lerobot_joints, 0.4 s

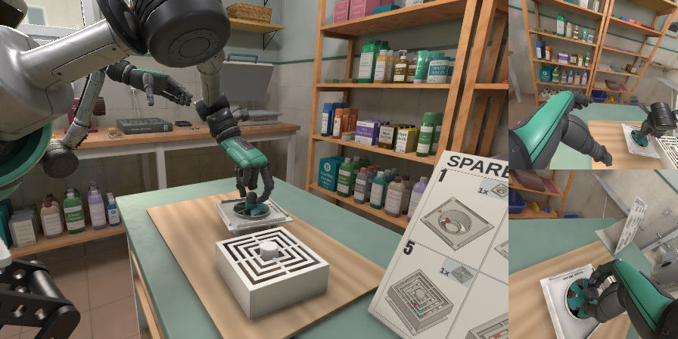R joints -44 134 42 109 84 -92 137, 483 -311 98, 0 1 -100, 11 -99 -1, 35, tips 15 21 124, 24 71 125, 6 71 125, -10 40 60, -22 40 54. L joints 52 16 -15 120 53 -88 59, 491 7 299, -2 -78 -63, -99 11 -11, 96, tips 15 12 123, 21 -106 124, 4 -106 125, -13 -107 122, -28 -104 102. Torso joints 240. Camera 18 -710 338, 73 62 -28, 65 -76 1
{"right_j1.pos": -43.9, "right_j2.pos": 134.1, "right_j3.pos": 42.1, "right_j4.pos": 109.3, "right_j5.pos": 83.7, "right_j6.pos": -91.9, "right_j7.pos": 136.8, "right_grip.pos": 37, "right_thumb_x.pos": 15.1, "right_thumb_y.pos": 21.2, "right_thumb_z.pos": 124.4, "right_index_x.pos": 23.7, "right_index_y.pos": 71.4, "right_index_z.pos": 125.1, "right_middle_x.pos": 6.0, "right_middle_y.pos": 71.2, "right_middle_z.pos": 125.0, "right_ring_x.pos": -10.0, "right_ring_y.pos": 40.4, "right_ring_z.pos": 60.3, "right_little_x.pos": -21.8, "right_little_y.pos": 40.2, "right_little_z.pos": 54.1, "left_j1.pos": 52.0, "left_j2.pos": 15.9, "left_j3.pos": -15.4, "left_j4.pos": 119.9, "left_j5.pos": 53.1, "left_j6.pos": -87.8, "left_j7.pos": 58.7, "left_grip.pos": 100, "left_thumb_x.pos": 15.0, "left_thumb_y.pos": 12.0, "left_thumb_z.pos": 123.1, "left_index_x.pos": 21.1, "left_index_y.pos": -105.6, "left_index_z.pos": 124.2, "left_middle_x.pos": 4.0, "left_middle_y.pos": -106.2, "left_middle_z.pos": 125.3, "left_ring_x.pos": -12.6, "left_ring_y.pos": -106.9, "left_ring_z.pos": 121.5, "left_little_x.pos": -28.1, "left_little_y.pos": -104.4, "left_little_z.pos": 102.2, "t1.pos": 240.5}

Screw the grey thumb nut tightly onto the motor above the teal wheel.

{"right_j1.pos": -32.7, "right_j2.pos": 115.2, "right_j3.pos": 34.0, "right_j4.pos": 124.5, "right_j5.pos": 62.1, "right_j6.pos": -70.7, "right_j7.pos": 94.4, "right_grip.pos": 35, "right_thumb_x.pos": 15.2, "right_thumb_y.pos": 21.8, "right_thumb_z.pos": 124.4, "right_index_x.pos": 24.2, "right_index_y.pos": 71.0, "right_index_z.pos": 125.3, "right_middle_x.pos": 5.9, "right_middle_y.pos": 71.8, "right_middle_z.pos": 125.0, "right_ring_x.pos": -10.0, "right_ring_y.pos": 40.4, "right_ring_z.pos": 64.5, "right_little_x.pos": -21.7, "right_little_y.pos": 39.7, "right_little_z.pos": 57.9, "left_j1.pos": 52.2, "left_j2.pos": 15.8, "left_j3.pos": -15.4, "left_j4.pos": 119.8, "left_j5.pos": 53.1, "left_j6.pos": -87.9, "left_j7.pos": 58.8, "left_grip.pos": 100, "left_thumb_x.pos": 15.0, "left_thumb_y.pos": 12.0, "left_thumb_z.pos": 123.1, "left_index_x.pos": 21.1, "left_index_y.pos": -105.6, "left_index_z.pos": 124.2, "left_middle_x.pos": 4.0, "left_middle_y.pos": -106.2, "left_middle_z.pos": 125.3, "left_ring_x.pos": -12.6, "left_ring_y.pos": -106.9, "left_ring_z.pos": 121.5, "left_little_x.pos": -28.1, "left_little_y.pos": -104.4, "left_little_z.pos": 102.2, "t1.pos": 239.6}
